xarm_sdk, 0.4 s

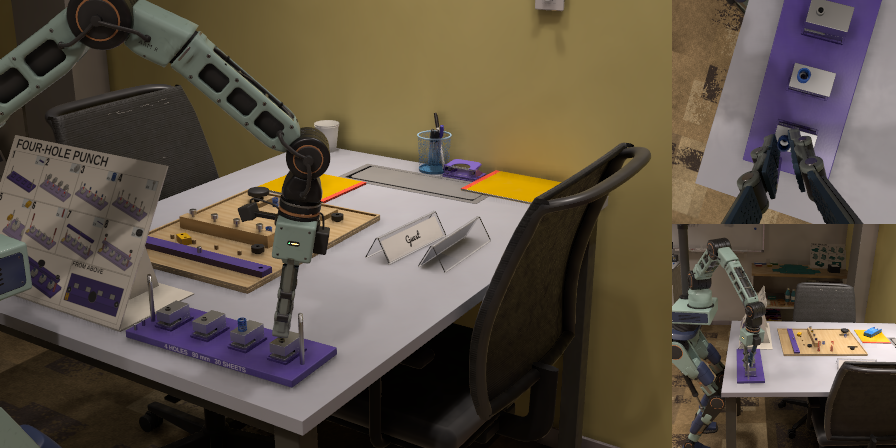R 333 -423 82, -11 14 -98, 80 60 0, 14. Base. Camera -712 -1403 762, 72 60 -34, 63 -78 -2
arm.set_servo_cartesian([333.3, -423.3, 82.0, -179.8, -10.0, 126.8])
arm.set_gripper_position(88)
base.move(0.0, 0.0, 0.0)

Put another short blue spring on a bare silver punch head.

arm.set_servo_cartesian([330.5, -423.1, 77.8, -184.3, -7.1, 127.5])
arm.set_gripper_position(46)
base.move(0.0, -0.1, 0.0)
